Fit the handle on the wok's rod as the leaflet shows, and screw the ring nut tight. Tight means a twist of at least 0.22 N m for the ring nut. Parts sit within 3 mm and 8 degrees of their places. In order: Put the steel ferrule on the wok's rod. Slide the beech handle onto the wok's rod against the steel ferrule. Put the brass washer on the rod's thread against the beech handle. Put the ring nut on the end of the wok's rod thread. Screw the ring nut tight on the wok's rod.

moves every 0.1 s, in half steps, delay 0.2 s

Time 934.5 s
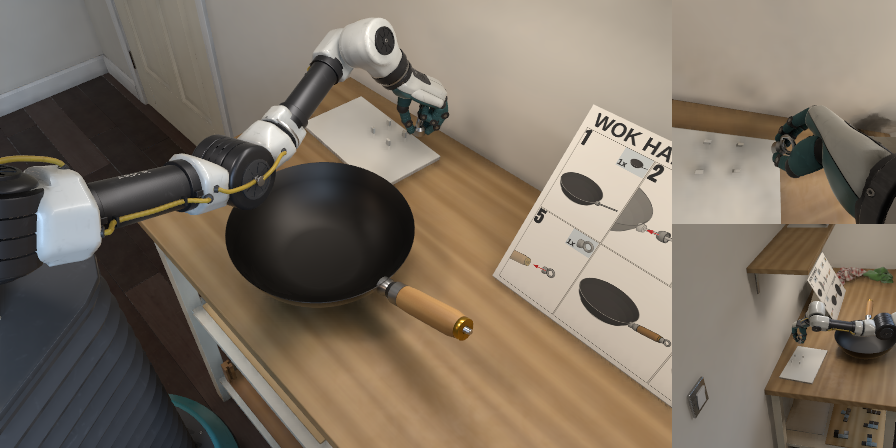C547 R535666462501600499598500519015t515531624i524561625m506562625r490542556l478542551e458636399

hold
hold
R489490497500490506500
R480482496500476513500
R464470493502454525500
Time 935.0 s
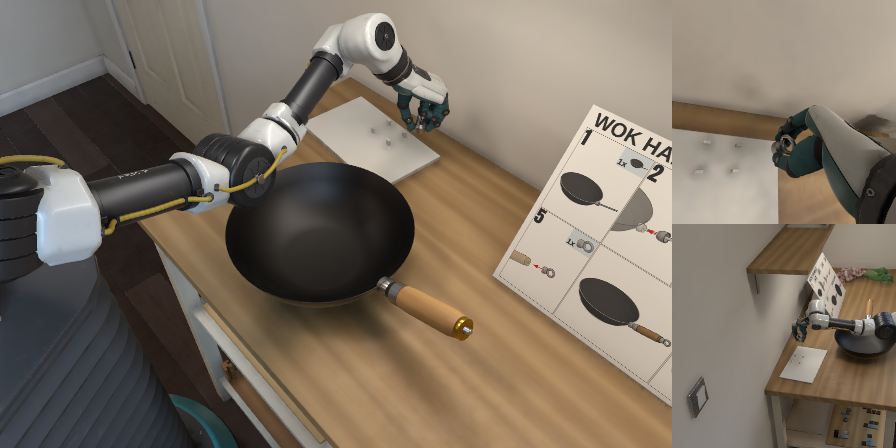C547 R535665462500600499598500520015t515531624i524561625m506562625r490542556l478542551e458636399

R450462489502434533500
R439456488505418536500
R435454487510410532500
R433454488517408528500
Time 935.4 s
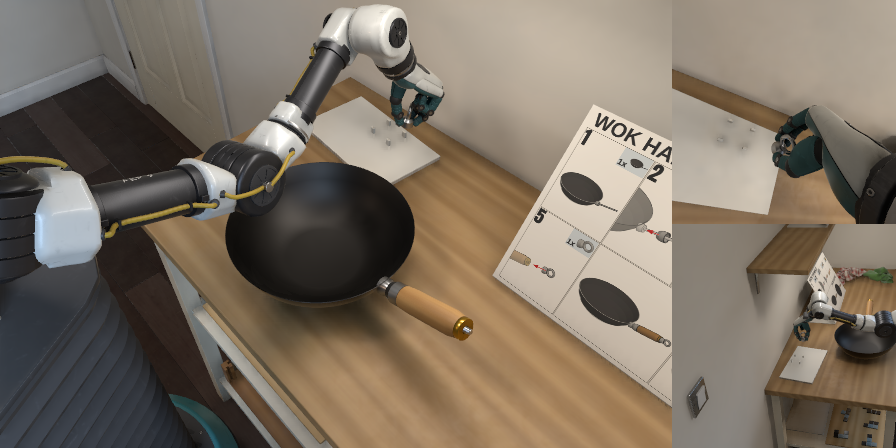C547 R528660461484599497585515550015t515531624i524561625m506562625r490542556l478542551e461636396

R433454488524406524500t500516495i498491497r500501500
R432454486533408519500
R434454485542410512500
R434456483549414508500
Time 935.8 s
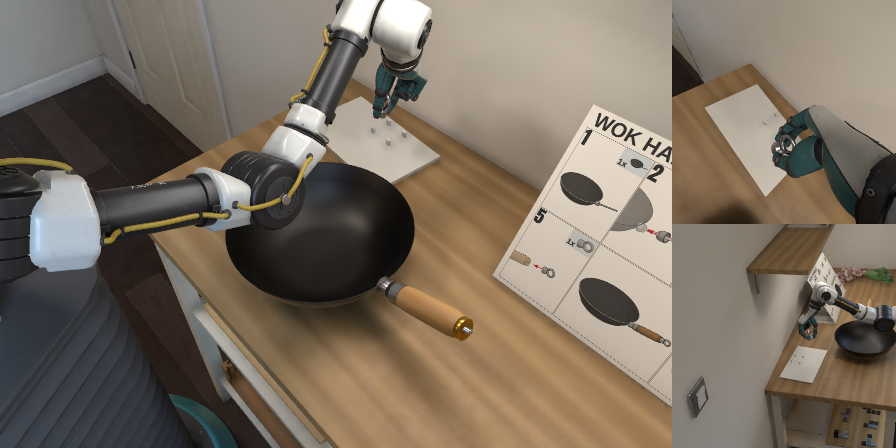C547 R515652459471595494538517591015t515531624i524561625m506562625r490542556l478542551e469635388

R434456485554416506500
R436458485560422504500
R438458484565426500500
R439460482571430498500
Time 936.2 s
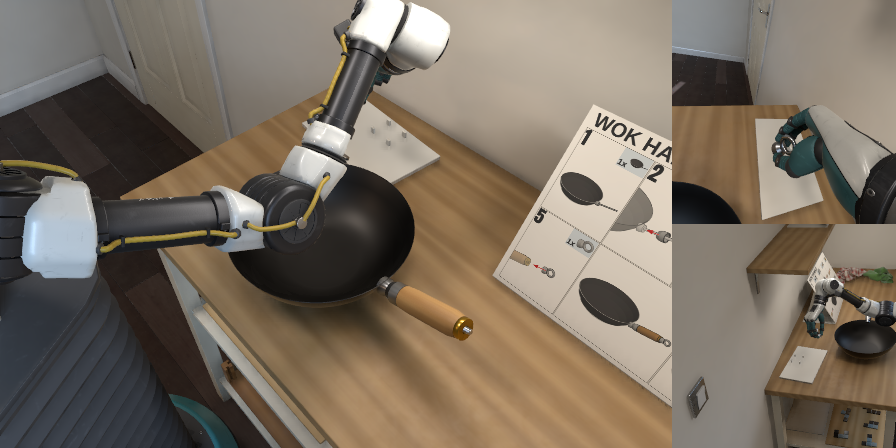C547 R503645457467594507483487598015t515531624i524561625m506562626r490543556l478542551e476636378

R439460482575434497500
R441462481579440498500
R442464483582446499500
R442466483586450500500
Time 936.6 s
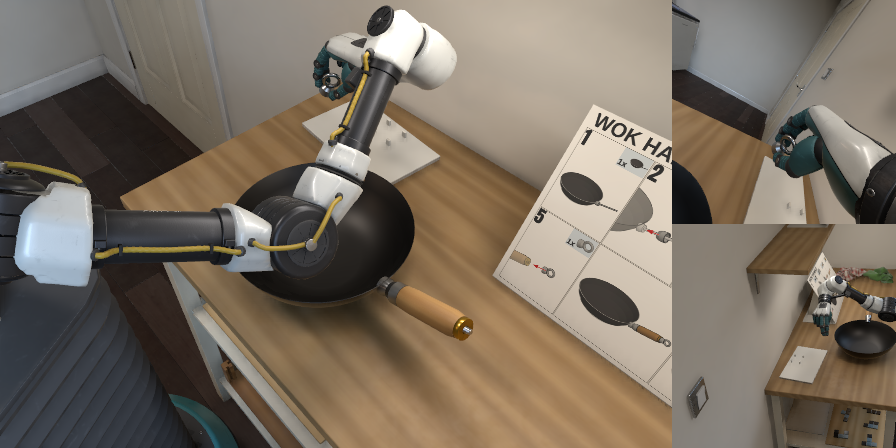C547 R491637455461586533443450565015t515531624i524561625m506562626r490543556l478542551e480636367

R445468484589456501500
R447470485589462503500
R450474487583468505500
R459478490564474505500
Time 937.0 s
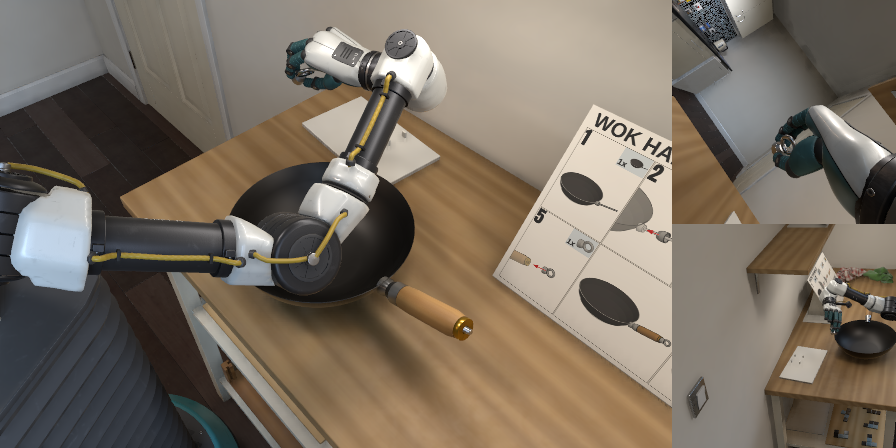C547 R482631453449564557430430516015t515531624i524561625m506562626r490543556l478542551e481637362

R471484495543482503500
R484490497523492501500
hold
hold
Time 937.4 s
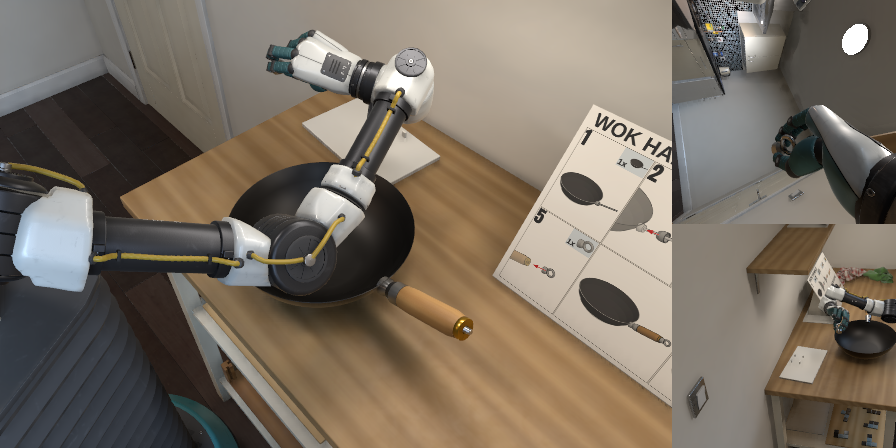C547 R474626451436533569433432470015t515531624i524561625m506562626r490543556l478542551e480640363

hold
R497496499
B499499500
B498497500
B496495500
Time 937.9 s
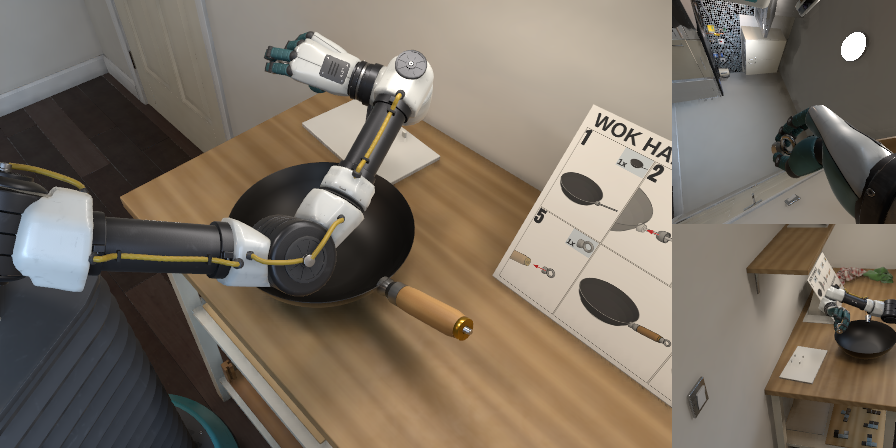C547 R473626451436531570433433469015t515531624i524561625m506562626r490543556l478542551e479640363

B493492500
B490488500
B487485500
B485482500
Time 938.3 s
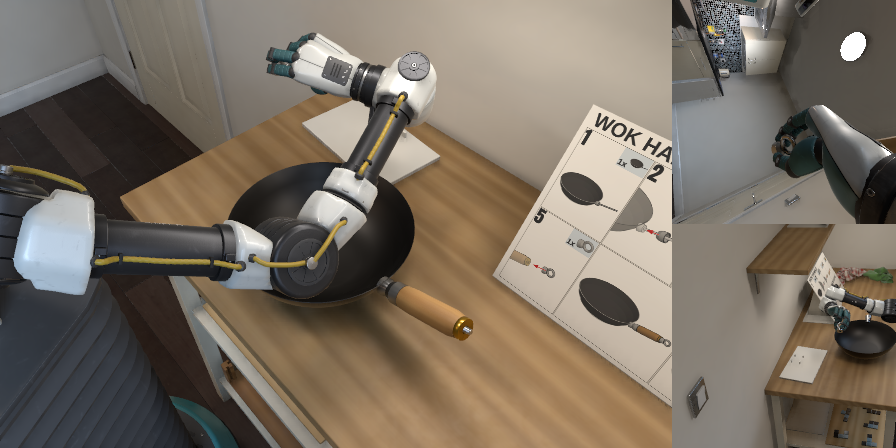C547 R475626450436531570433432469015t515531624i524561625m506562626r490543556l478542551e481640361

B483479499
Rt502515495m500491496 B481477499
B479474499
B476472500
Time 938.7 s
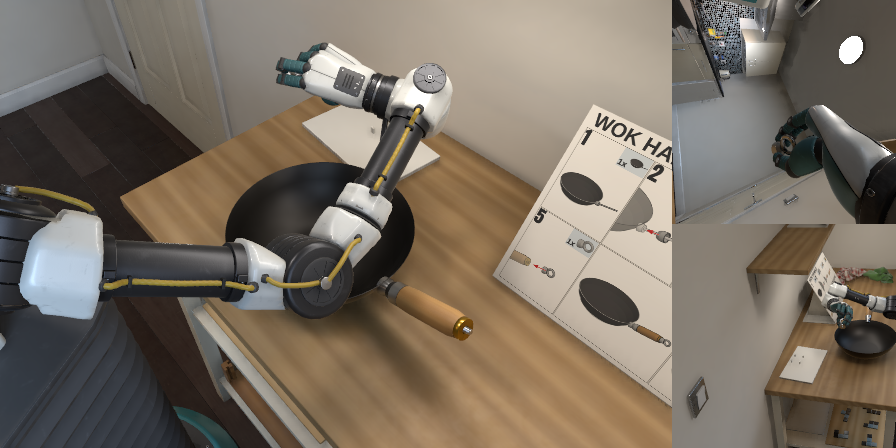C547 R479626441436531570433433469015t515531624i524561625m506562626r490543556l478542551e486640353

B475470499
B473468499
B472466499
B470464500
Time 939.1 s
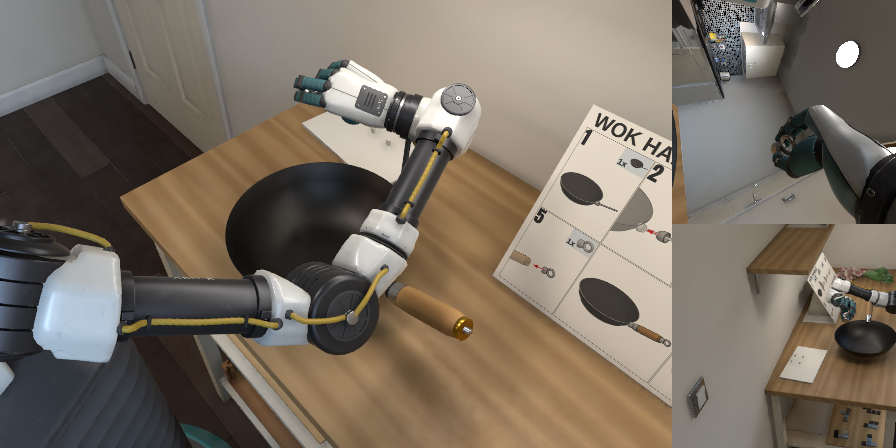C547 R487626429436531570433432469015t515531624i524561625m506561625r490543556l478542551e493640340

B469463499
B468462499
B467461499
B467460499
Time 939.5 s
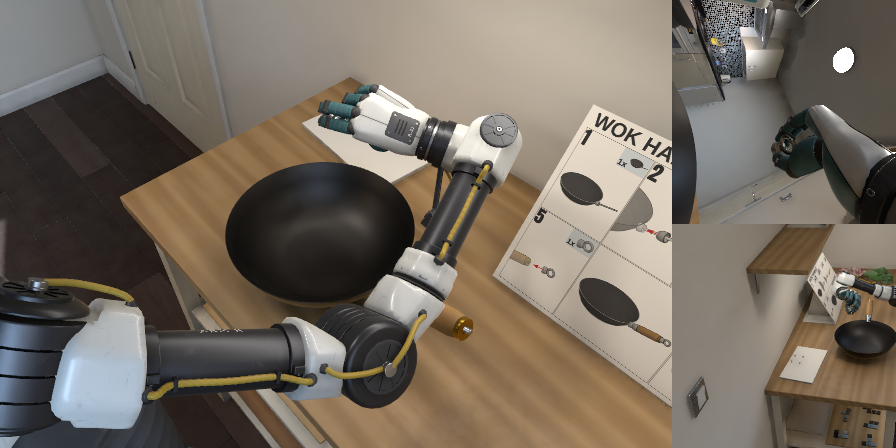C547 R497626412436531570433432469015t515531624i524561625m506561625r490543556l478542551e503640324

B467460499
B467460499
B467460499
B467460499
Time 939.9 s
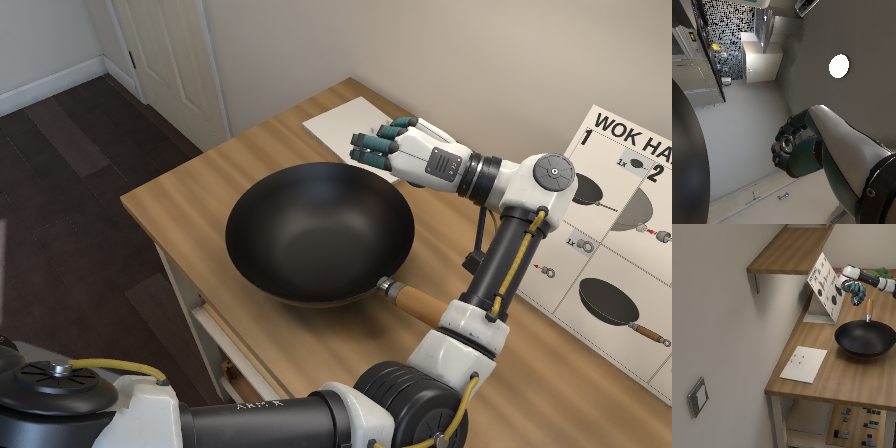C547 R508626394436531571433432469015t515531624i524561625m506561625r490543556l478542551e514640306

B468461499
B468462499
B469463499
B470464499
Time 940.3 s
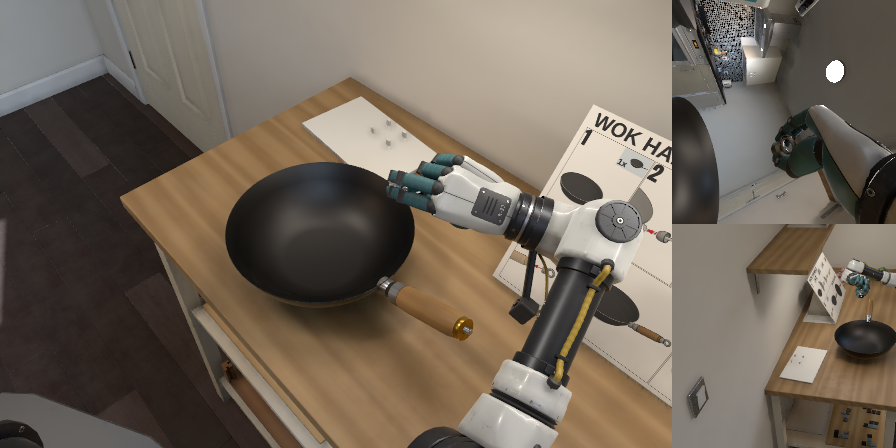C547 R519626375437531571433432469015t515531624i524561625m506561625r490543556l478542551e524640288

B472465499
B473467500
B474469500
B476472499
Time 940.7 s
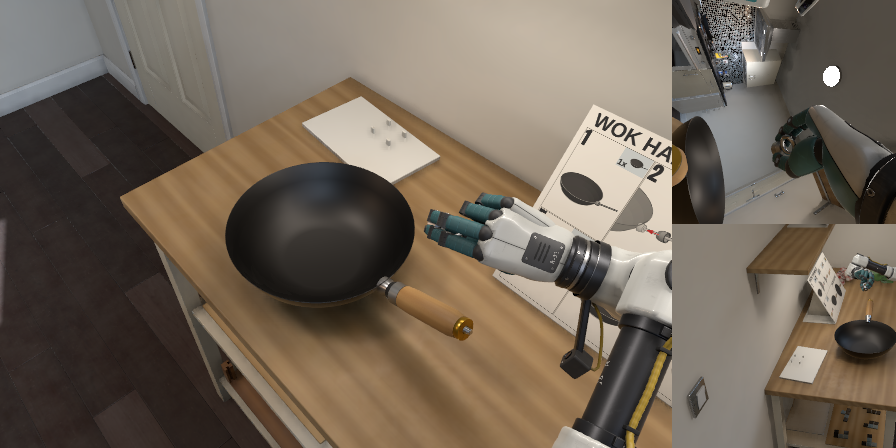C547 R529626358437531571433432470015t515531624i524561625m506561625r490543556l478542551e534640271

B479474499
B481477499
B482479500
B484482500
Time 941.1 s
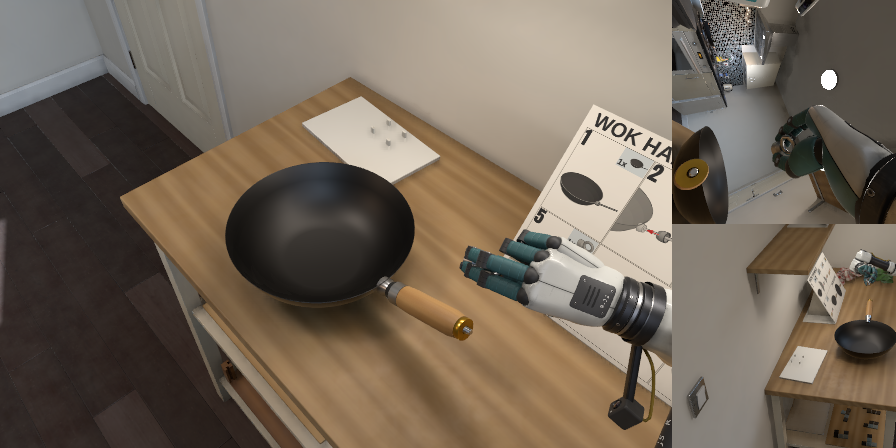C547 R537626345437531571433433470015t515531624i524561625m506561625r490543556l478542551e542640257

B487485500
B490488499
B493490500
B495494500
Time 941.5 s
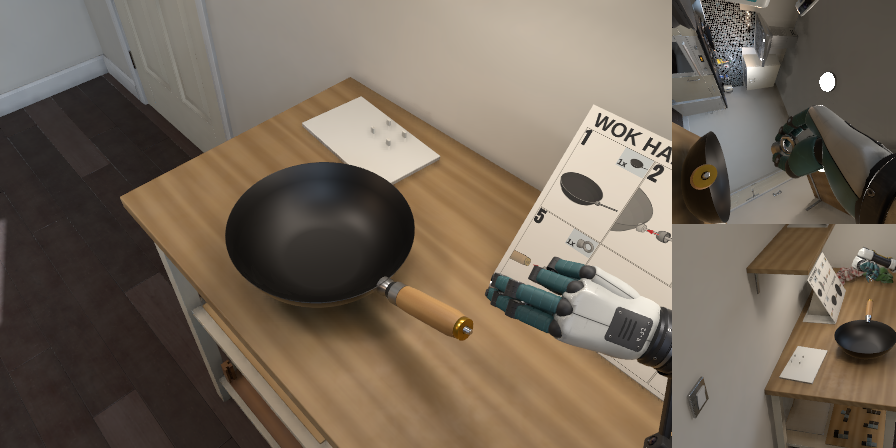C547 R542626336437531571433432470015t515531624i524561625m506561625r490543556l478542551e547640248

hold
hold
hold
hold
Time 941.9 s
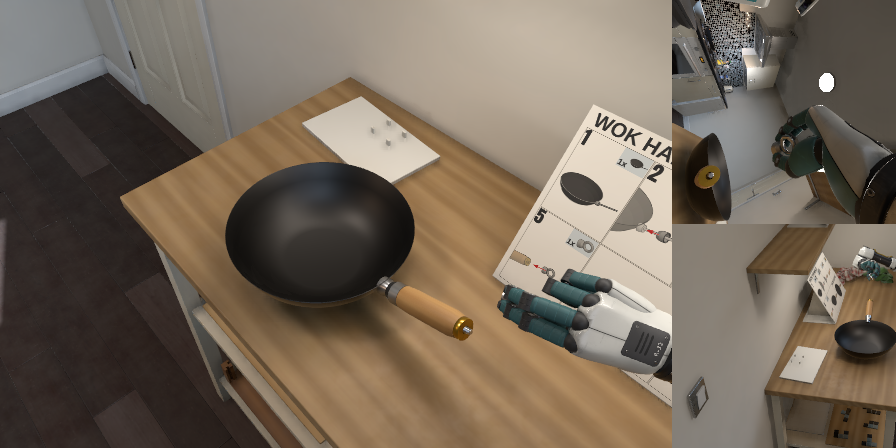C547 R545626333437531571433432470015t515531624i524561625m506561625r490543556l478542551e549640245

hold
R497510497
R496528499
R494560502
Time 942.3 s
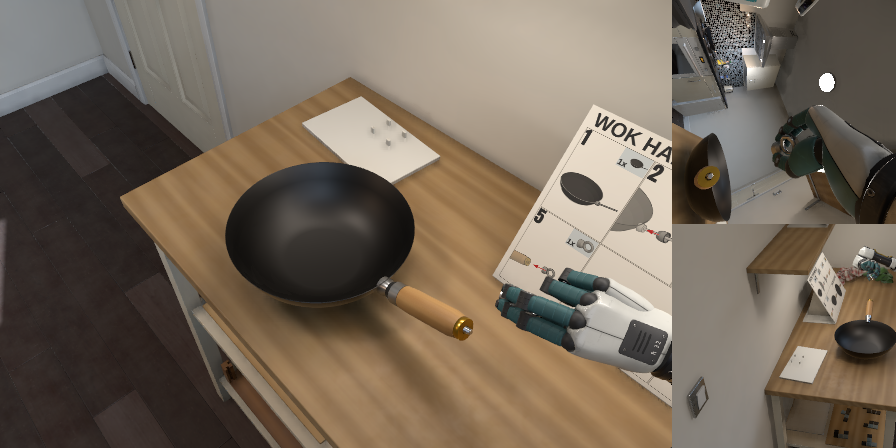C547 R544626333437531571433432470015t515531624i524561625m506561625r490543556l478542551e549640245

R495584504500498500500
R494598506
R492594509
R487568513
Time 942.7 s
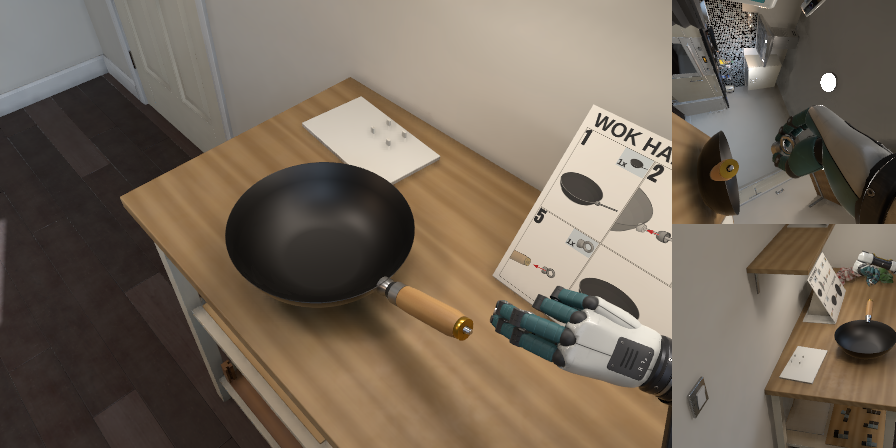C547 R544636333437531571433432470015t515531624i524561625m506561625r490543556l478542551e547643246

R483544514
R483520514499498498500
R487508511
hold
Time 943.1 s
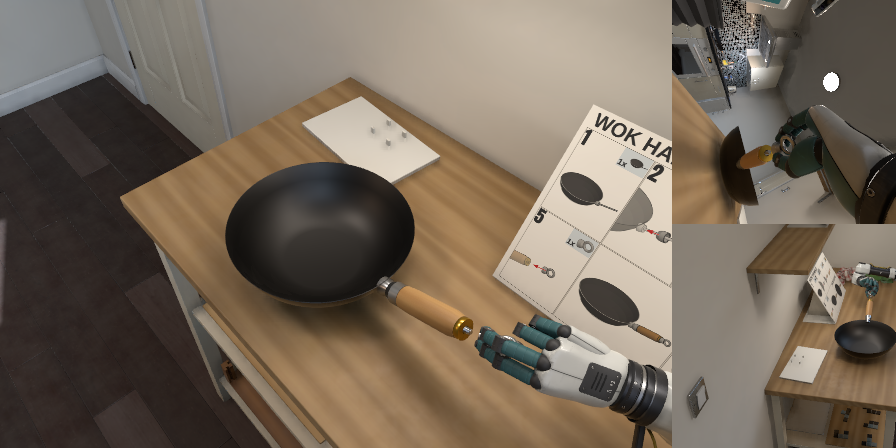C547 R543651336436531571433432469015t515531624i524561625m506561625r490543556l478542551e543647250

hold
hold
hold
hold
hold
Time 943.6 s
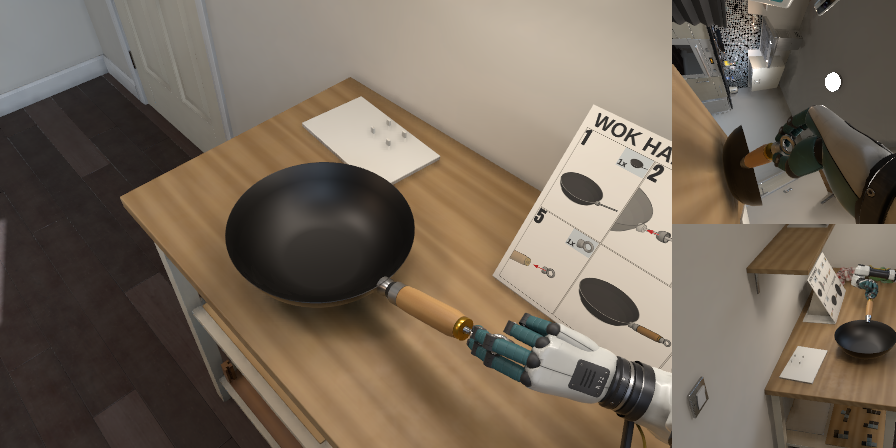C547 R541653337436531570433432469015t515531624i524561625m506561625r490543556l478542551e542647252

R497496497
hold
hold
Rt500515496
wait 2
R496496499503502501500
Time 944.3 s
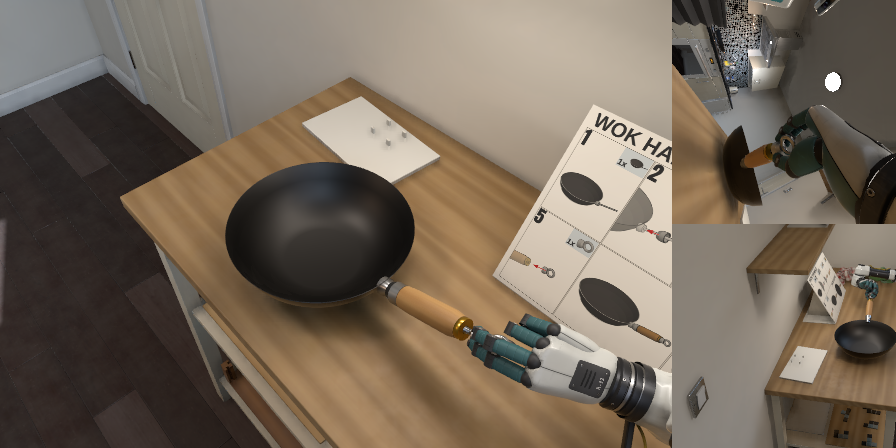C547 R541653337436531570433432469015t515531624i524561625m506561625r490543556l478542551e542647252

R492498502503504503500
R491500505
R489500506503502501500
R489500506
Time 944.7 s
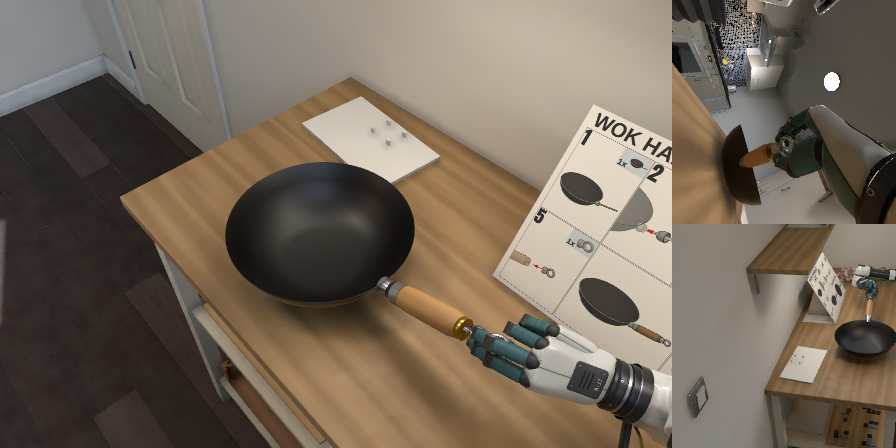C547 R541653338436530571434432469015t514530624i524560625m506561625r490543556l478542551e542648251

R489500506
R491498505
R493498504498500501500
R496496501494504506500t502516495
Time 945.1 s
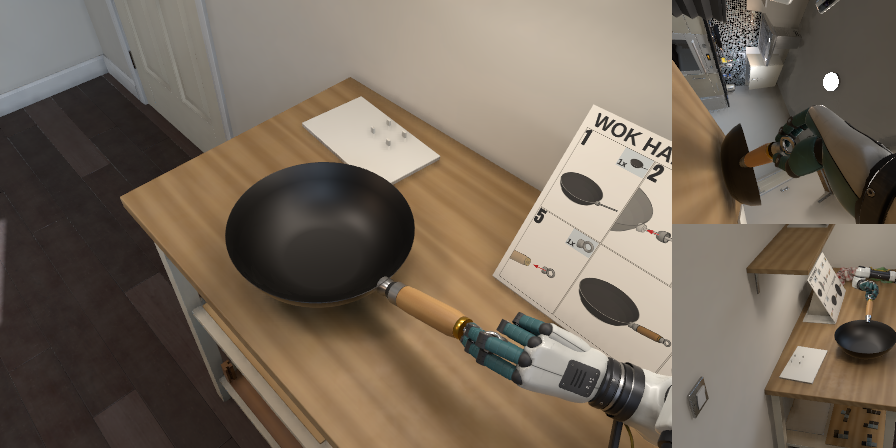C547 R539654339437529572434432469015t514530624i524560625m507561625r490543556l478542551e541649252

R496496499488508514500
R496496499477514526500
R496498499466518538500
R496498499456524552500
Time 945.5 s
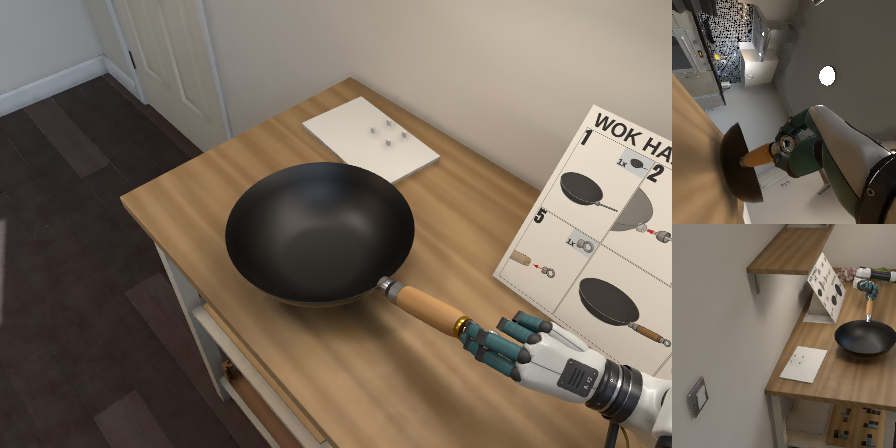C547 R539654339437529572436428473015t514531624i524560625m507561625r490543556l478542551e540650251

R496496499449530563500
R496496499441536571500
R495496497434538576500
R493496498435538578500
